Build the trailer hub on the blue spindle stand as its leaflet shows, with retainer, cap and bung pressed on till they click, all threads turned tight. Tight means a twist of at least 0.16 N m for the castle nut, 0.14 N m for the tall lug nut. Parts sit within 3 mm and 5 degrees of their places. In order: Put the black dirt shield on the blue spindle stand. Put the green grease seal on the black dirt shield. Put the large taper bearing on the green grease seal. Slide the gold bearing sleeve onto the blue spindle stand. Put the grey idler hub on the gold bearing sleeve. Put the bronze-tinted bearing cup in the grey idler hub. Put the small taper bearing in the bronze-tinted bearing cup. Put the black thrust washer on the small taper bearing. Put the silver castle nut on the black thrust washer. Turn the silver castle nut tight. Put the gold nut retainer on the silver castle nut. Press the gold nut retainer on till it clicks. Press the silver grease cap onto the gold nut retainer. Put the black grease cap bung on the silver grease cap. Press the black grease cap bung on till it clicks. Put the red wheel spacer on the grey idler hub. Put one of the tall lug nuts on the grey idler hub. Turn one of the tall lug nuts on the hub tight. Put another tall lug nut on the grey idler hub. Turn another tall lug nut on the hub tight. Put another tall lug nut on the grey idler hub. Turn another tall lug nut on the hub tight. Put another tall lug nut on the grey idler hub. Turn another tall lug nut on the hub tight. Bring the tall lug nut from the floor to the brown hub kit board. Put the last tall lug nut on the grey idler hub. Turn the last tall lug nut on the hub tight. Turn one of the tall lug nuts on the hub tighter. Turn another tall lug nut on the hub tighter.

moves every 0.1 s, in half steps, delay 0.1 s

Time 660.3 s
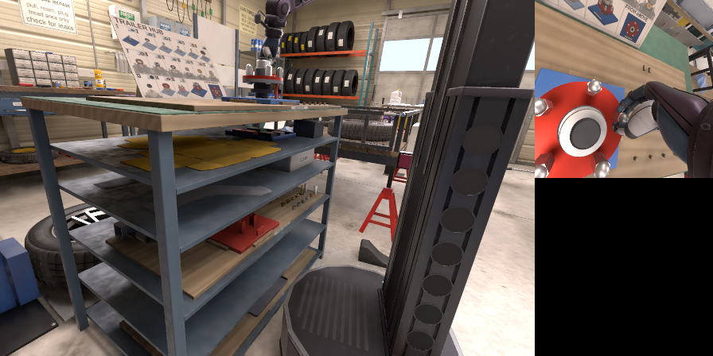C518 R499480497517593467457537582015t513526604i520552604m505555605r491534554l482533549e552395521

R500500500500528500500t504538478i497485493m499478488r500500498l501501498
R503498503498556500500i497487494m501478488r500500498e495502497
R505498503498576500500i497488495r500500498l500500498
R503498503498576500500r500500498l500500498
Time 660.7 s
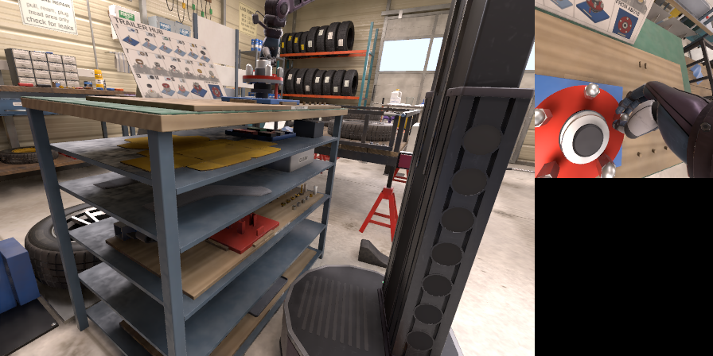C518 R499480497509593464475537590011t512527604i520547603m505556605r491534552l482534546e551396520

R503498503498554498500
Rt510537478i498492496r500501498l500500498
Rt511536479i498494497r500501498l500501498
R504500501498502500500
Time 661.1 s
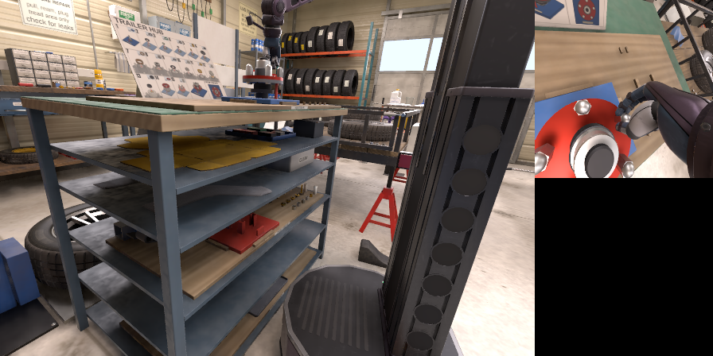C518 R499480497499593464503536593011t507527603i520545603m506557605r492534550l482534544e550397519

Rt512535481i498495498m498477489r500501498
hold
Rt513535481r500501499
R505500503496516499500
